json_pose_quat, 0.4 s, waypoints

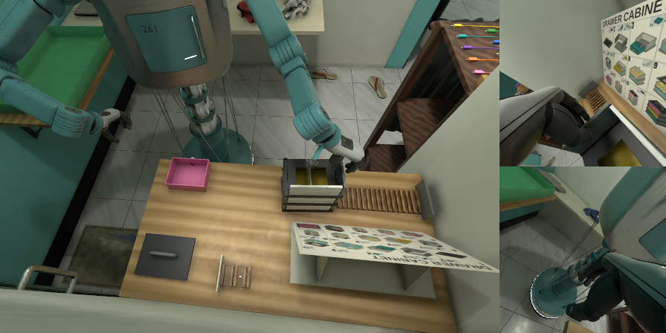R 276 -244 164, 0 0 -100, -90 44 0, 48, tips 15 15 124, 21 78 125, 4 78 125. L 575 441 204, 2 5 -100, -23 -97 -5, 16, tips 15 -32 124, 21 -63 126, 4 -63 125. Base. Camera 888 158 878, -48 3 -88, 16 99 -6
{"right": {"position": [0.276, -0.244, 0.164], "rotation": [0.001, 0.528, -0.849, 0.001], "gripper": 0.048, "thumb": [0.015, 0.015, 0.124], "index": [0.021, 0.078, 0.125], "middle": [0.004, 0.078, 0.125]}, "left": {"position": [0.575, 0.441, 0.204], "rotation": [0.025, -0.993, 0.117, -0.005], "gripper": 0.016, "thumb": [0.015, -0.032, 0.124], "index": [0.021, -0.063, 0.126], "middle": [0.004, -0.063, 0.125]}, "base": [0.000, 0.000, 0.000]}

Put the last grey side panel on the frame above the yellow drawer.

{"right": {"index": [0.021, 0.077, 0.125]}, "left": {"position": [0.569, 0.438, 0.237], "rotation": [0.044, -0.991, 0.123, -0.009], "gripper": 0.017, "index": [0.022, -0.063, 0.126]}}
